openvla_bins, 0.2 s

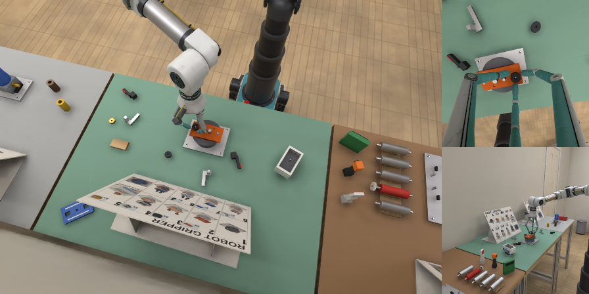R -88 -72 893, -2 39 92, -55 -78 31, 31, tips 0 -22 199, 19 11 199, -19 11 200. Base. Camera 875, 2 -39 -92

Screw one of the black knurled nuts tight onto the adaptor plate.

128 128 128 128 128 128 46 128 128 128 128 128 128 128 128 128 128 128 128
